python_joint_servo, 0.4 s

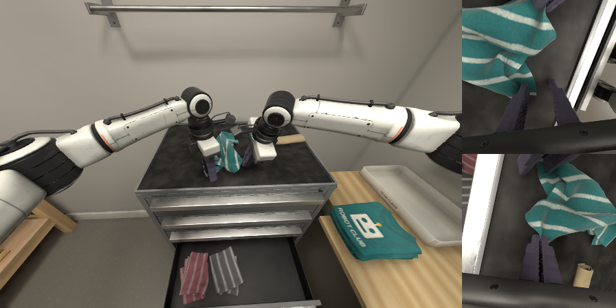R joints 94 32 -92 97 78 -71 -30, 559 -80 1003, 35 18 -92, 92 10 37, 3. L joints 84 15 -79 75 82 -95 -6, 530 47 980, 2 -5 -100, -91 -42 0, 36. Torso joints 403. Base. Head -3 40. Camera 155 -4 1381, 77 -4 -64, -5 -100 0
right.servo_j([1.636, 0.559, -1.613, 1.696, 1.362, -1.243, -0.528])
right.gripper.move(0.003)
left.servo_j([1.469, 0.266, -1.376, 1.311, 1.438, -1.655, -0.107])
left.gripper.move(0.036)
torso.move(0.403)
base.move(0.000, 0.000, 0.000)
head.move(-0.052, 0.697)

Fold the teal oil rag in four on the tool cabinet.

right.servo_j([1.636, 0.560, -1.614, 1.697, 1.361, -1.242, -0.527])
left.servo_j([1.472, 0.260, -1.374, 1.269, 1.435, -1.652, -0.141])
